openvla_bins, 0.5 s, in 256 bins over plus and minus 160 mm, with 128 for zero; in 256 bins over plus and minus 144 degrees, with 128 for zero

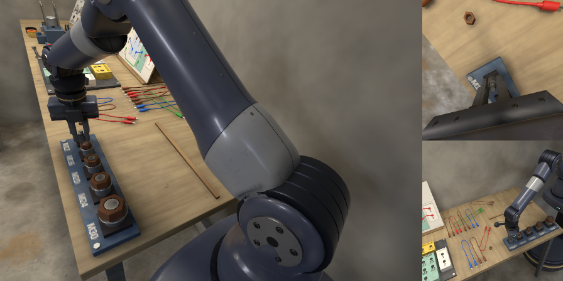R -379 -13 671, -15 79 60, 91 -12 39, 19. Base. Camera 483, 15 -79 -59

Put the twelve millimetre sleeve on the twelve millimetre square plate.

128 127 127 128 128 128 79 128 128 128
